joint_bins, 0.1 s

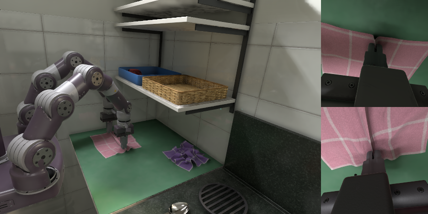R joints -28 35 15 88 0 43 -64, 451 21 866, -1 0 -100, 100 3 -1, 2. L joints 7 26 18 102 1 35 85, 442 234 866, -1 -1 -100, 100 4 -1, 2. Torso joints 639. Base. Camera 100 -836 1415, 53 79 -33, 84 -54 6

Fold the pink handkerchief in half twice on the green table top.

127 117 130 137 121 120 137 11 127 119 129 135 128 122 126 11 128 128 128 128
